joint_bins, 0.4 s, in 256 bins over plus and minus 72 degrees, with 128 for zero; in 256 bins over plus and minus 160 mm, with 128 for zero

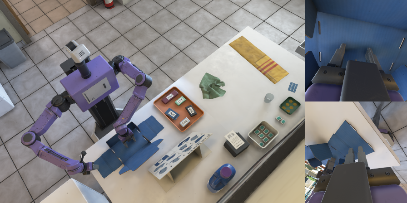R joints 91 75 83 100 -44 -86 79, 497 -317 66, 5 41 -91, -54 -75 -37, 14. L joints 108 7 61 94 -70 -72 107, 495 -32 18, 27 1 -96, 2 -100 0, 59. Torso joints 733. Base. Camera 1125 -175 1637, -42 26 -87, 63 77 -8

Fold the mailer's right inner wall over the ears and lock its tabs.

131 123 125 133 97 124 105 0 128 128 128 128 128 128 128 162 128 128 128 128
